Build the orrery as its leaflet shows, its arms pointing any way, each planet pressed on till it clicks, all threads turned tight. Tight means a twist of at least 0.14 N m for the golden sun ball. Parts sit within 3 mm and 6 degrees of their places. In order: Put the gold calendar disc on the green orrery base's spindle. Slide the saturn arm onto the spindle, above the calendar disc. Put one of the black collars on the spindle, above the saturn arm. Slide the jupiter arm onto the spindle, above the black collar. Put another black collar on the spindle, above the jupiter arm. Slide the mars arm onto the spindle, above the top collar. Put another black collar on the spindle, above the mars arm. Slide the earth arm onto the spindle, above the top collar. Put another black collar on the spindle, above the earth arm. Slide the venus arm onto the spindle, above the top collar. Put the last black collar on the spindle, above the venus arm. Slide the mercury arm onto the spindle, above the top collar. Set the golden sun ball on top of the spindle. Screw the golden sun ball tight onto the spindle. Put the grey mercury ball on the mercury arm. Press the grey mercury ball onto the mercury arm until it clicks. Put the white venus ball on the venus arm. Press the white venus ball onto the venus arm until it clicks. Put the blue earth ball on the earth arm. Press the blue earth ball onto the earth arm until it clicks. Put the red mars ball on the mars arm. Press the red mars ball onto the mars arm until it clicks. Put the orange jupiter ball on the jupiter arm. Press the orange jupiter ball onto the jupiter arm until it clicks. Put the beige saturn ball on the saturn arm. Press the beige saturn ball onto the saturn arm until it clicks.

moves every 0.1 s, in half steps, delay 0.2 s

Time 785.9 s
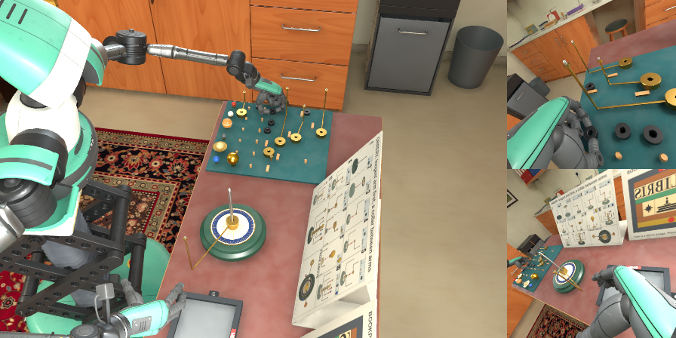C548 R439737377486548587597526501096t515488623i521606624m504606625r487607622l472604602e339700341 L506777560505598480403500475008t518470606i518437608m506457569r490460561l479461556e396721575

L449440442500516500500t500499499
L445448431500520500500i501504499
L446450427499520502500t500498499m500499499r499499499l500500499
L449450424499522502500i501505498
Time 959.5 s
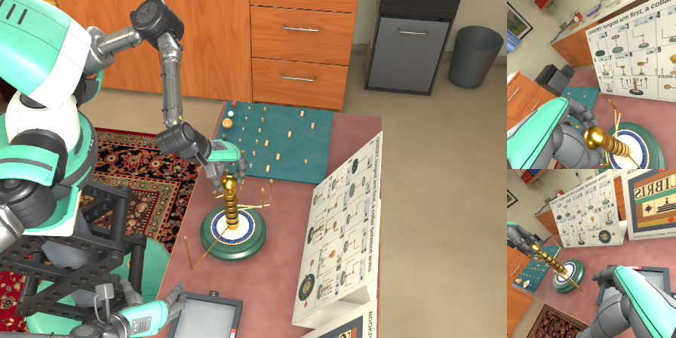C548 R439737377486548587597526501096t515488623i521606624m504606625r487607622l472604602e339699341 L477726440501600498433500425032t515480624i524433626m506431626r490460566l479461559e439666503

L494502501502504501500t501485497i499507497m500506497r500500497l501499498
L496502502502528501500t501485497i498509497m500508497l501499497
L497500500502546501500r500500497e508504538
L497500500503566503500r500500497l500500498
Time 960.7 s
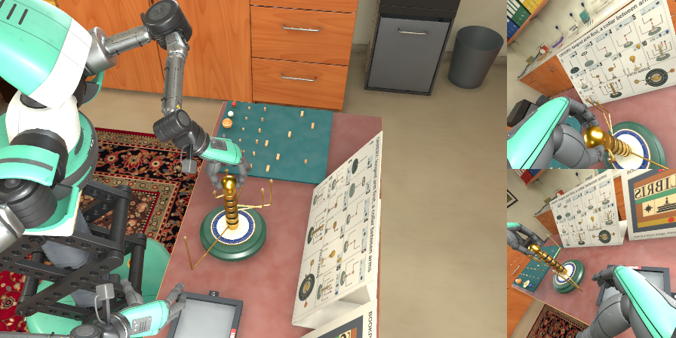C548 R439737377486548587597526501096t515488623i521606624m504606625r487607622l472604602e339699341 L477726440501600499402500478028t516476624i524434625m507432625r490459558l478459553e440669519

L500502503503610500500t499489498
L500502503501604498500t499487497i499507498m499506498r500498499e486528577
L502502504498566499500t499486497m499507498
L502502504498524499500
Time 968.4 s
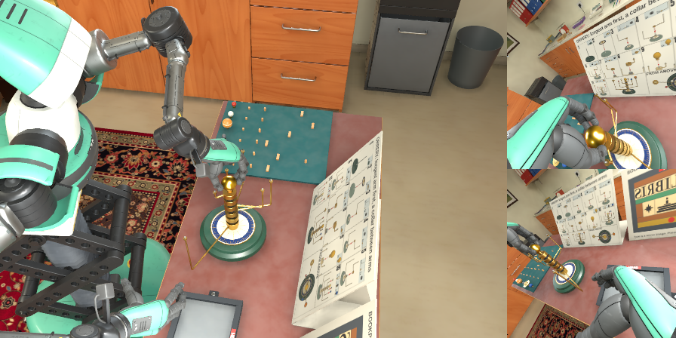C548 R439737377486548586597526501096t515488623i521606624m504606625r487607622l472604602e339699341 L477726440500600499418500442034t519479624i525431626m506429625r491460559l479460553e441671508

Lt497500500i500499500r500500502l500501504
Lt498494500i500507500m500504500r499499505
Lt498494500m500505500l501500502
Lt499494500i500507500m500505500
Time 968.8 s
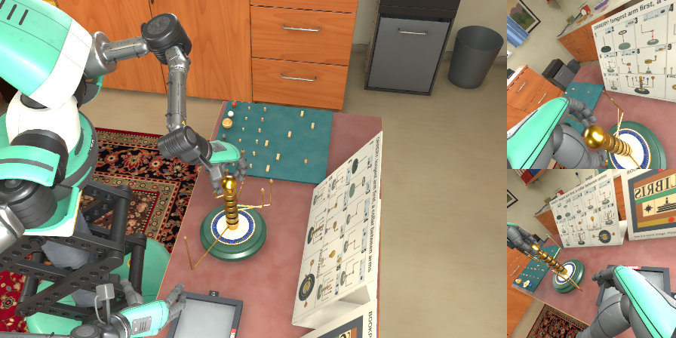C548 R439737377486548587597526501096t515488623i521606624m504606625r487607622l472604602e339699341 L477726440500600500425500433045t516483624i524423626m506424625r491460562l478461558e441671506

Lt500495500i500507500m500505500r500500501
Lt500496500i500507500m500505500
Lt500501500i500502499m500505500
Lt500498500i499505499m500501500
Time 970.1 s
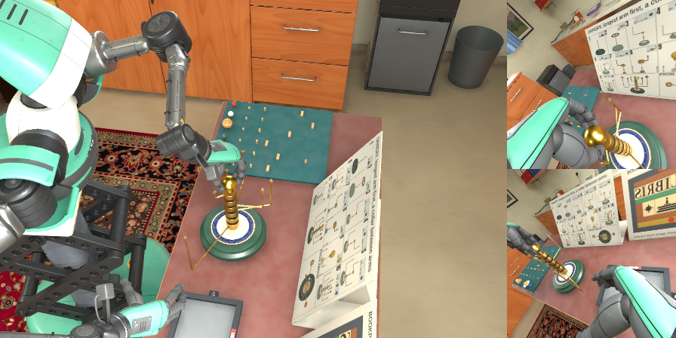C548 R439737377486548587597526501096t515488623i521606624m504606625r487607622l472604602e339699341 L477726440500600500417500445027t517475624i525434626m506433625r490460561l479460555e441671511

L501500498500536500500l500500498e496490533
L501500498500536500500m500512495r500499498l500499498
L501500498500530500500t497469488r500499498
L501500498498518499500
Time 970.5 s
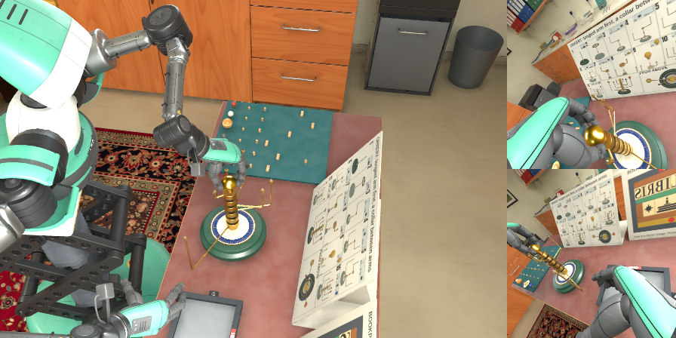C548 R439737377486548587597526501096t515488623i521606624m504606625r487607622l472604602e339699341 L477726440500600500405500468026t519475624i524433626m506434625r490459558l479460552e441670517

hold
L500500497500502500500t495469488r499499499l500499499
hold
L501500498500500500500t496480494i499513496m501507497r500499500
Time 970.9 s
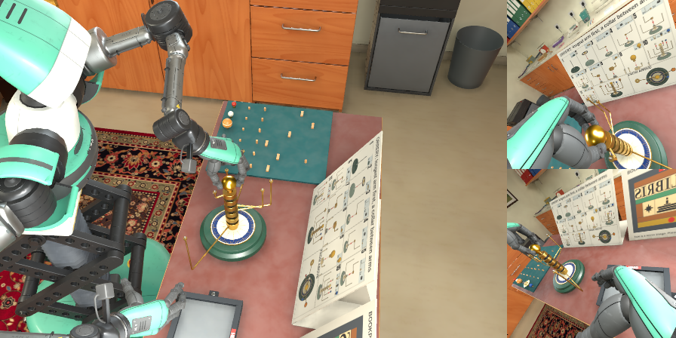C548 R439737377486548587597526501096t515488623i521606624m504606625r487607622l472604602e339699341 L477726440500600499403500478026t520475624i523433626m505435625r490458556l478459551e441670519

L501500498500494500500t499495499i500503499m500502499r501500500l500501501
L500498497500486500500t500501500i500499500m500499500r501501501
L500498497500474500500t500501500i499498500m500498500
L500500497500458500500t500501500i499498500m500498500
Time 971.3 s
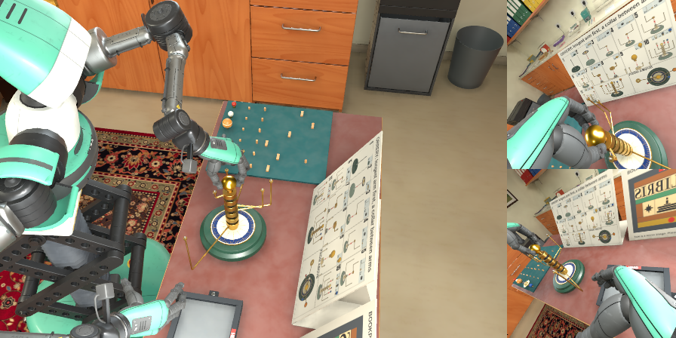C548 R439737377486548587597526501096t515488623i521606624m504606625r487607622l472604602e339699341 L477726440500600500403500474028t520476624i524433626m505434625r491458556l478458551e441670518

L498502499498440499500t501501500i500498500m500498500e500498443
L497504500498436499500t499505500i500492500m500494500r500500502l501500501
L499504502500460500500t497506500i500491499m501491500r499500504l501502503
Lt496504500i500494499m501493500r499501503l501502506
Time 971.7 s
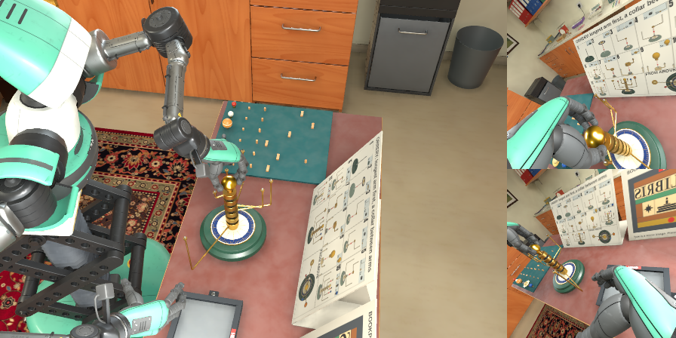C548 R439737377486548587596526501096t515488623i521606624m504606625r487607622l472604602e339699341 L477726440501600499418500443033t520478625i523430626m505430625r491459557l478459552e441671508

Li500499499m501497500r499501506
Lt498494500i500505500m501505500r500501506l500500505
Lt499493500
Lt499494500i500505500m500505500
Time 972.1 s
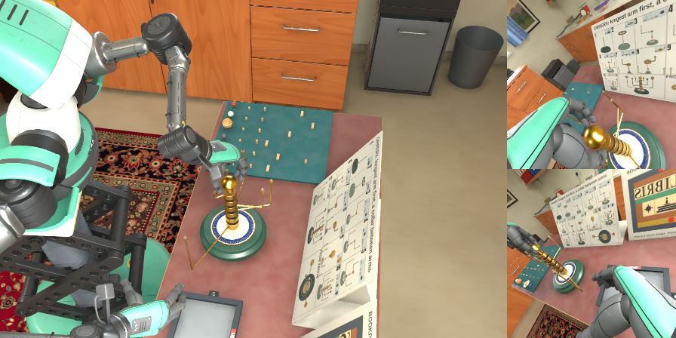C548 R439737377486548587597526501096t515488623i521606624m504606625r487607622l472604602e339699341 L477726440501600499425500434045t516483625i523423625m506423625r490460562l479461557e441671507

Lt499495500i500506500m500505500
Lt500501500i500506500m500505500
Lt500501500i500505500m500505500
L500502500t500496499i500501499m500501499
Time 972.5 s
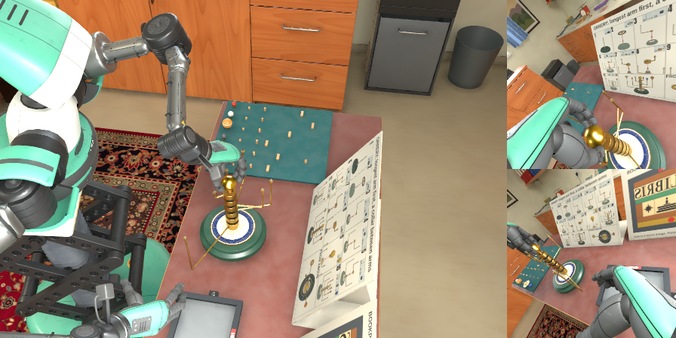C548 R439737377486548587597526501096t515488623i521606624m504606625r487607622l472604602e339699341 L477726440501600500425500434032t515477625i523430626m506430625r490460566l479461560e441671507

Lt501482496i499506498m499505498r500500498l500500498
Lt502471492i499511497m499510496r500500497
Lt503467489i498515496m499514495l501500497
L499500502500504500500t503469489m500515494r500500497
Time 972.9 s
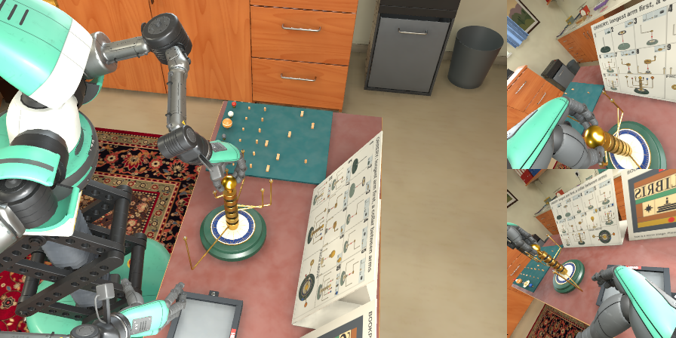C548 R439737377486548587597526501096t515488623i521606624m504606625r487607622l472604602e339699341 L477726440500600500425500434029t515476624i523432625m506431625r490460565l478461559e441671506

L502500501500516500500i498516495m500516494r500500497l501499497
L502500501500526500500
L502500501500532500500r500500497l500500498
L503500500500536500500t499469488m500514494l500500498
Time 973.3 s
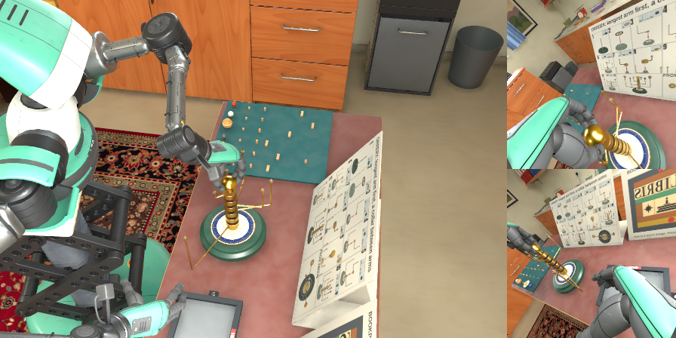C548 R439737377486548587597526501096t515488623i521606624m504606625r487607622l472604602e339699341 L477726440500600500420500440027t517475625i523432625m506432625r490460561l479460555e441671509

L501500498500536500500t497469488m500513495r500499497l500500498e497490529
L501500498500536500500t494469488m500512495l500499498
L501500498501536498500
L503500500501532498500t492469488r500499499l500499498
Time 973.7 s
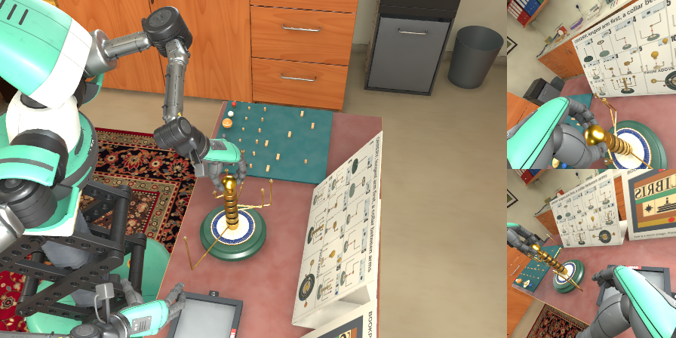C548 R439737377486548587597526501096t515488623i521606624m504606625r487607622l472604602e339699341 L477726440500600500408500461026t522474624i523432625m506434625r490460558l479460553e441670516

L503500500498520499500
Lt490470488r499499499l500499499
hold
hold
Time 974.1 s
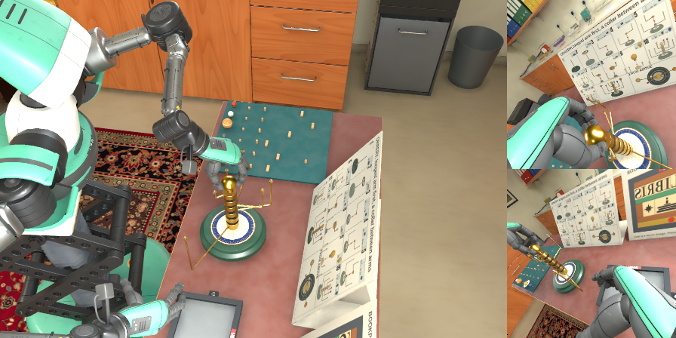C548 R439737377486548587597526501096t515488623i521606624m504606625r487607622l472604602e339699341 L477727440500600500403500477026t522474624i523432625m505434625r490459557l478459551e441670519

Lt496480494i499510497m501508497
L501498498t498495499i500502499m500502499
L501496498500502500500t500501500i500499500m500499500
L501492498t499501500i500498500m500498500
L501484498t499501500i500498500m500498500
L500476503t493498499i500502500m502500500r500502510l501503509
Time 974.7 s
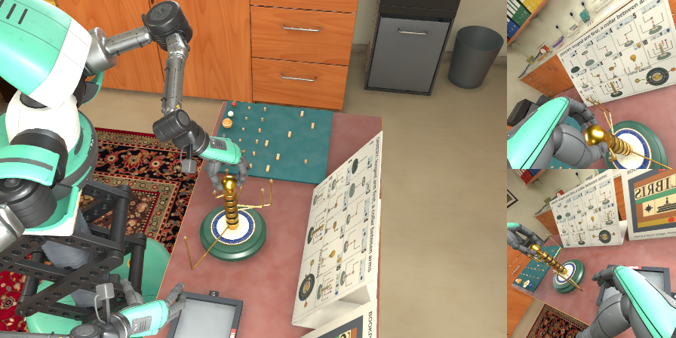C548 R439737377486548587597526501096t515488623i521606624m504606625r487607622l472604602e339699341 L477726440500600500402500478030t522477625i524431625m505432625r490458557l478458551e441670519

L507470516500502500500t494492499m501502500r500502509l501503508
L517468532500506500500t496482496i499508499m501508498r500500505l501501505
L530476561500510500500t501473491i499512496m500512495r500499498l500499498e485488563
Re499506502 L536488585500516500500t499501500i500501500m500501500r500500501l500500501e478498586
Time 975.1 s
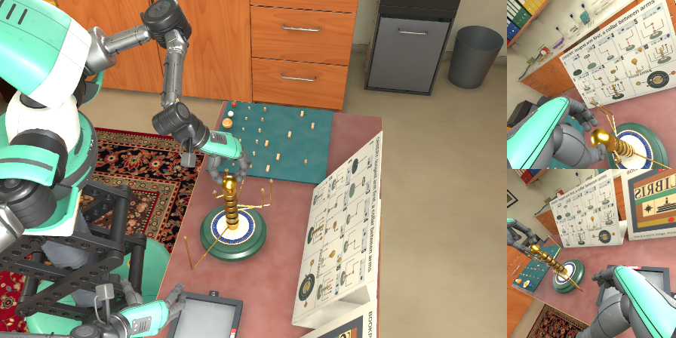C548 R439737377486548587597526501096t515488623i521606624m504606625r487607622l472604602e339699341 L478720442501600500402501479025t516473624i524433625m506432625r490460565l479461558e440668523

L531500598500518500500t498512503i501495501m500495502r500500502l500500502e472508599
L521512603500518500500l500500502e464516603
L508520603500518500500r500500501l500500501
L497532601502516501500t500503501i500499501
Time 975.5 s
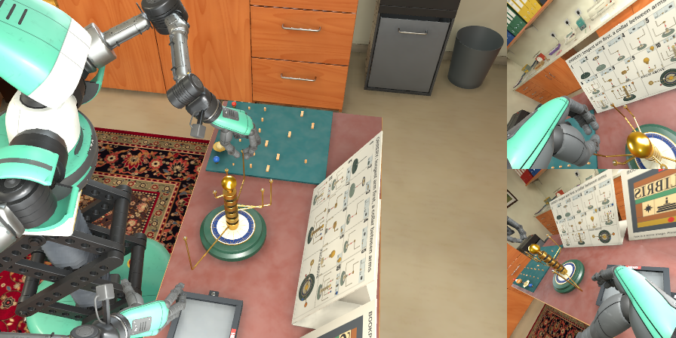C548 R439737377486548587597526501096t515488623i521606624m504606625r487607622l472604602e339699341 L485718460501600499400501491018t515468623i523435625m506435624r490460565l478461559e434670543

L489538598502516501500
L482544594500516500500
L473550589500514500500e429534579
L467554584499514502500e422532573
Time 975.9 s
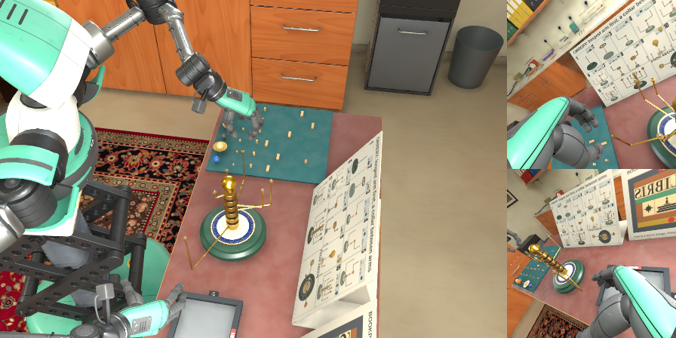C548 R439737377486548587597526501096t515488623i521606624m504606625r487607622l472604602e338700341 L484725482501600500400501503025t515473624i524433626m506433625r490460566l478461559e422678564

L464556582500512503500e421530562
L461560579502512501500
L456562575500512500500
L453564573500512500500
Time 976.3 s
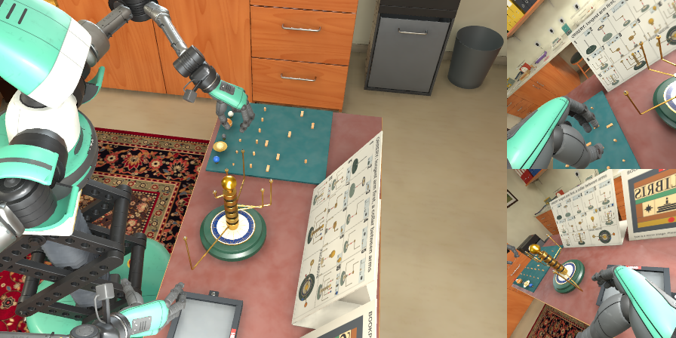C548 R439737377486548587597526501096t515488623i521606624m504606625r487607622l472604602e339699341 L477736500500600499401500513025t515473624i524433626m506433625r490460566l478461559e404685578

L453564570500510500500
L452564567500510500500
L452566564502508501500
L459566559502508501500
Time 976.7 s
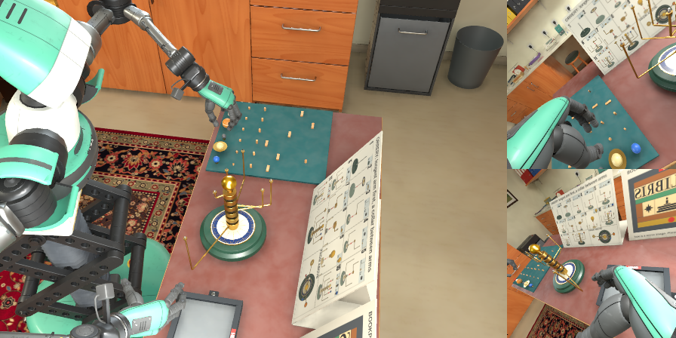C548 R439737377486548587597526501096t515488623i521606624m504606625r487607622l472604602e339699341 L466749515501600499402501522025t515473624i524433626m506433625r490460566l478461559e383692585

L478560542
L500550526500502500500
L507530511
L503512503
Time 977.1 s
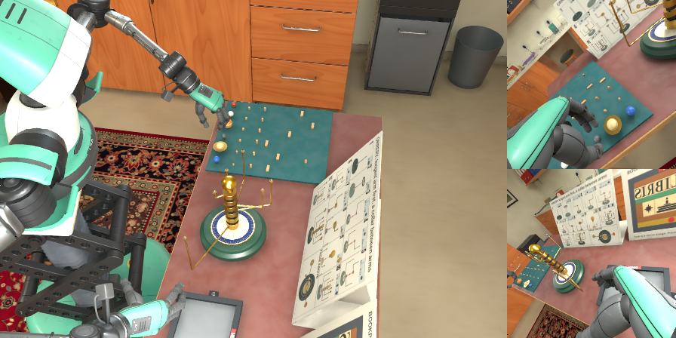C548 R439737377486548587597526501096t515488623i521606624m504606625r487607622l472604602e339699341 L460762526501600500404501526025t515473624i524433626m506433625r490460566l478461559e373695586

hold
hold
L515514507
L528526513
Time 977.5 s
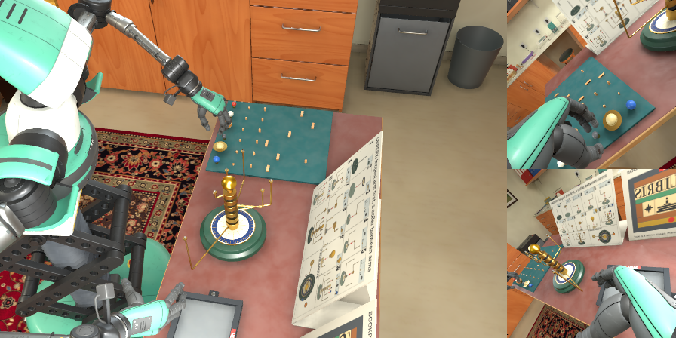C548 R439737377486548587597526501096t515488623i521606624m504606625r487607622l472604602e339699341 L460764527501600500404501526025t515473624i524433626m506433625r490460566l478461559e373695586

L530536514500500503500
L524536512t500498500i500502500m500501501
L514534509
L503528503t500499500m500501500
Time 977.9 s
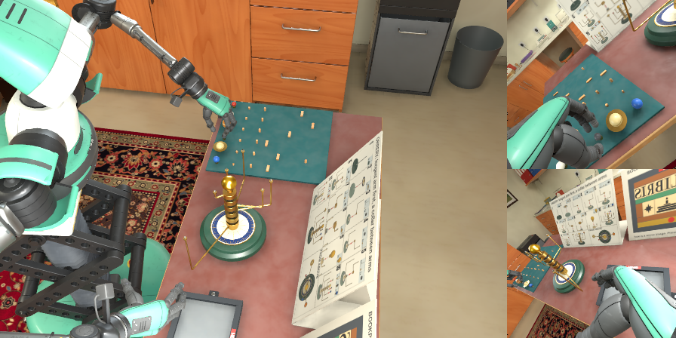C548 R439737377486548587597526501096t515488623i521606624m504606625r487607622l472604602e339699341 L465769529499600500404499526025t515473624i524433626m506433625r490460566l478461559e379696585

L500518500
hold
hold
hold
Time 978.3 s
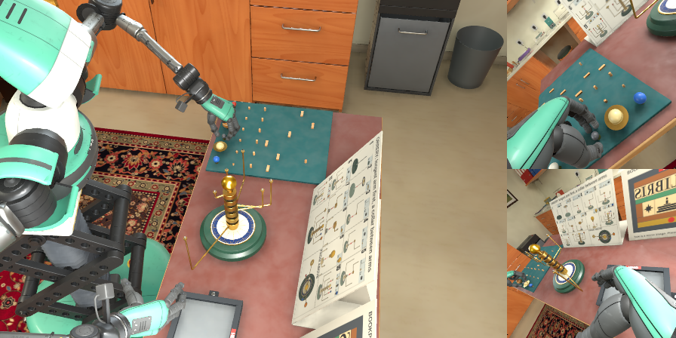C548 R439737377486548587597526501096t515488623i521606624m504606625r487607622l472604602e339699341 L466774530499600500404499526022t515472625i524435626m506434625r490460566l478461559e380696585

Lt500495500i500506500m500505500
L500504500
Lt500495500i500506500m500505500
Lt500495500i500507500m500505500
Lt500495500i500506500m500505500
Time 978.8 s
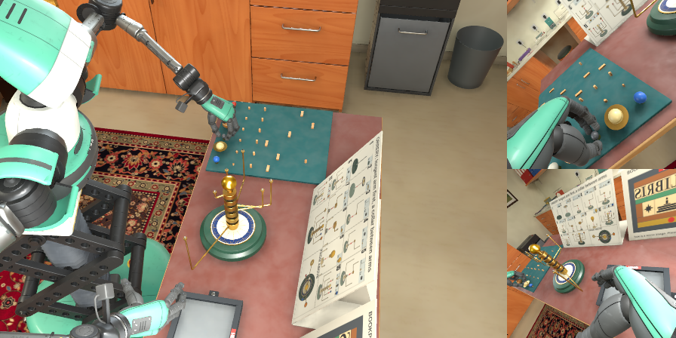C548 R439737377486548587597526501096t515488623i521606624m504606625r487607622l472604602e339699341 L466774530499600500404500526013t515467625i524441626m506439625r490460566l478461559e380696585

Lt500495500i500507500m500505500
Lt500498500i500503499m500501500
Lt501493498i499505498m500502499
Lt501488496i498506497m500504497r500500497l501500497
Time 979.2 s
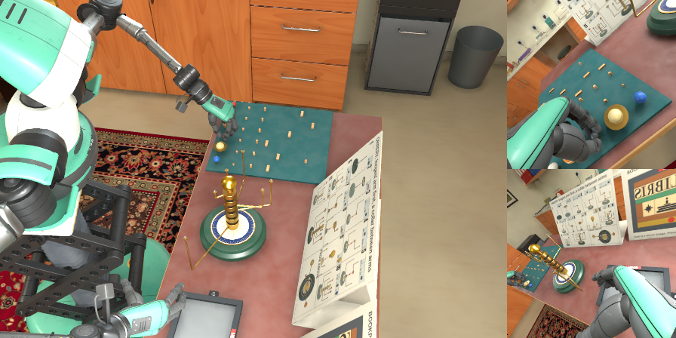C548 R439737377486548587597526501096t515488623i521606624m504606625r487607622l472604602e339699341 L466774530500600500404500526006t515465625i525445627m506443626r490460566l478461559e380696585

L500498500t502486494i498506497m500506496
L500476497t502487495r500500497
L500452490500504500500t502487495i498508497m500508497r500500497l501499498
L501434467498510499500l501499498
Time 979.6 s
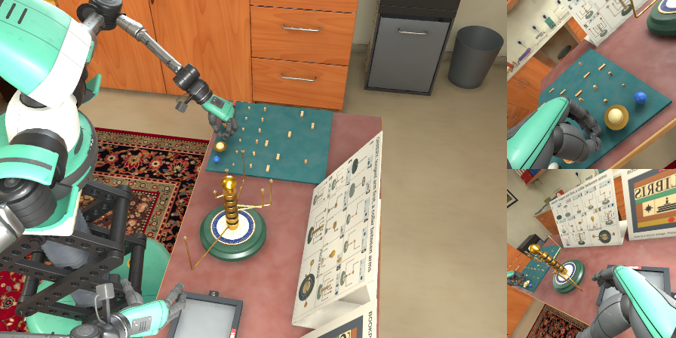C548 R439737377486548587597526501096t515488623i521606624m504606625r487607622l472604602e339699341 L466772530499600500404499526004t515463624i524446625m506442625r490460563l479461557e380696585

L502426444500516500500t501487496r500500497l501499498
L500424430500520500500i498507498r500499497l500500498
L500428428500522500500e538480495
L500430425500522500500t502486496r500499497l500500498e546474491
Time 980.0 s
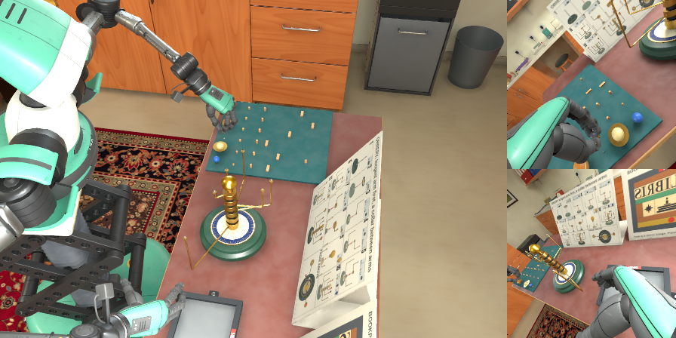C548 R439737377486548587597526501096t515488623i521606624m504606625r487607622l472604602e339699341 L467756520500600500407500536004t515464624i524447626m507443625r490460560l479460554e382694585

L501432423500522500500e557468485
L501434420499522502500e561470480
L501436420500524500500r500499499l500499499
L501438418500524500500
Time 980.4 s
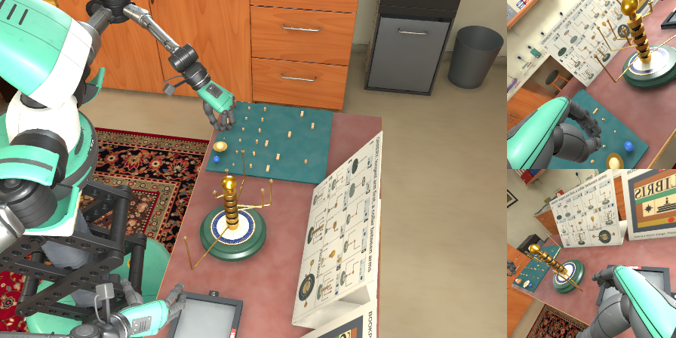C548 R439737377486548587597526501096t515488623i521606624m504606625r487607622l472604602e339700342 L467741503500600500414500551004t515464624i524447626m507443625r490459557l479460552e394688582

L502442416500524500500
L502446413500526500500r500499499l500499499
L501450410500526500500
L501456408499526502500e563462449
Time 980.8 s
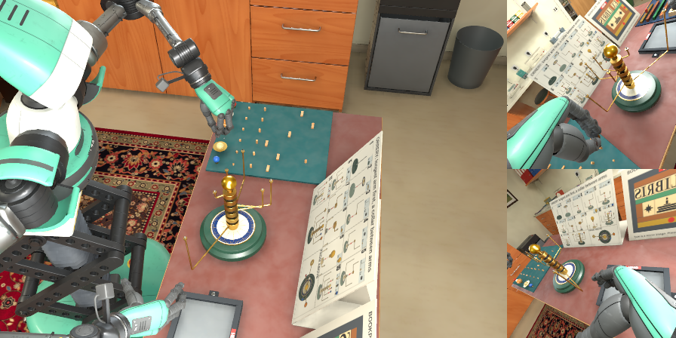C548 R439737377486548587597526501096t515488623i521606624m504606625r487607622l472604602e338700342 L468728485500600500425500566004t515464625i524447626m507443625r490458557l478459551e408681575

L500460406499528502500
L499464403498528499500
L501474402498528499500
L502478400498530499500e556482427
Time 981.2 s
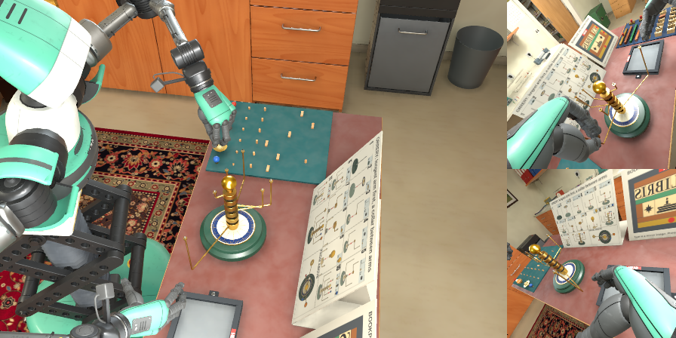C548 R439737377486548587597526501096t515488623i521606624m504606625r487607622l472604602e339699341 L468719465499600500440499580004t515464625i524447626m507443625r490457556l478458551e422675563

L500486399500530500500e552488421
L501502402500528500500e547494422
L502518413498524499500
L501534446498516499500
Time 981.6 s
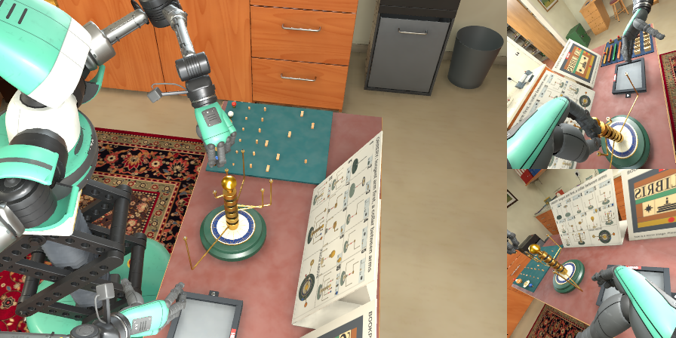C548 R439737377486548586597526501096t515488623i521606624m504606625r487607622l472604602e339699341 L468716443499600501459499591004t515464625i524447626m507443625r490457556l478458551e434672545

L501540477498508499500
L501530496
L500512500
Lt503486495m499508496
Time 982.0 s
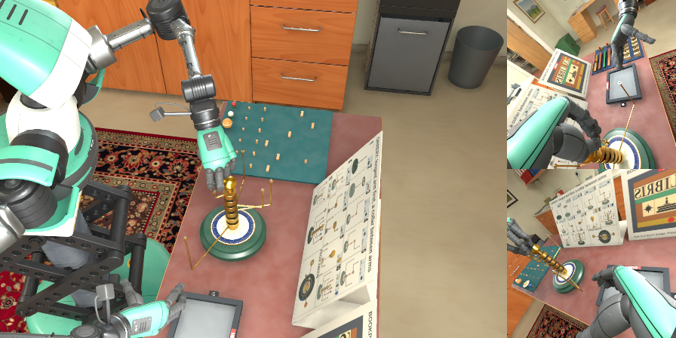C548 R439737377486548587597526501096t515488623i521606624m504606625r487607622l472604602e339700341 L468722435500600500467500594004t515464625i524447626m507443625r490457556l478458551e437676539

hold
hold
Le505526504
Le511556499
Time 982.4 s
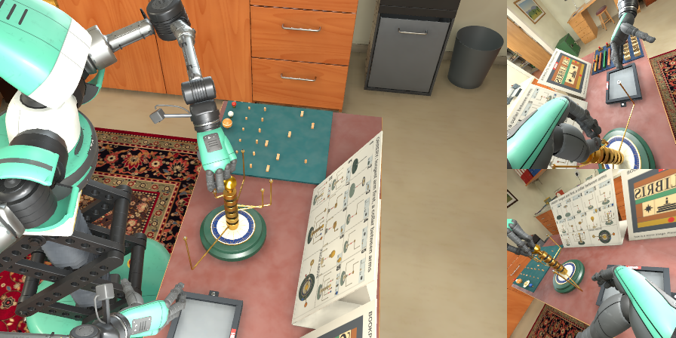C548 R439737377486548587597526501096t515488623i521606624m504606625r487607622l472604602e338700341 L468722435500600500467500594004t515463624i524446626m506443625r490457556l478458551e437676539

Le512570495
Le510572490
L498504499e509572486
Le505572481
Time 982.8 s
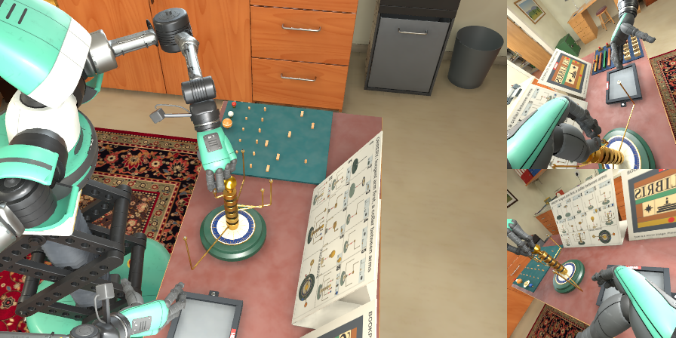C548 R439737377486548587597526501096t515488623i521606624m504606625r487607622l472604602e339699341 L468722436500600500467500594004t515463624i524446626m506443625r490457556l478458551e440690539

Le502572476
Le499570470
L500502500500500500500e499554473
Le500524484
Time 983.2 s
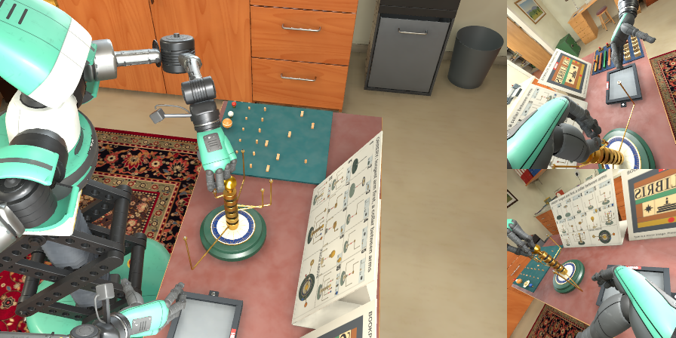C548 R439737377486548587597526501096t515488623i521606624m504606625r487607622l472604602e339699341 L468722436500600500466500594004t515463624i524446626m506443625r490457556l478458551e440706534

hold
hold
hold
L496512505
L494520508
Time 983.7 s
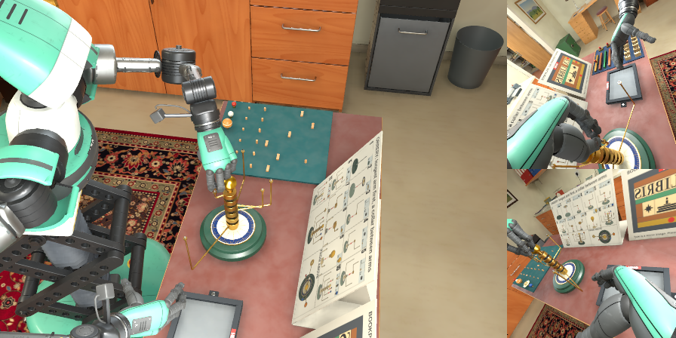C548 R439737377486548587597526501096t515488623i521606624m504606625r487607622l472604602e339700341 L469722436500600500466500594004t515463624i524446626m506443625r490457556l478458551e440709532

L496520507
L503512503
L504510498
L503510497
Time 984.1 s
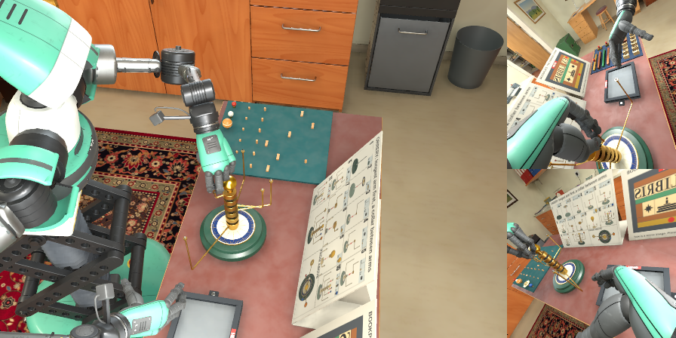C548 R439737377486548587597526501096t515488623i521606624m504606625r487607622l472604602e339700341 L468725437500600500466500594004t515463624i524446626m506443625r490457556l478458551e439711534

L501510498
L500510500
hold
hold
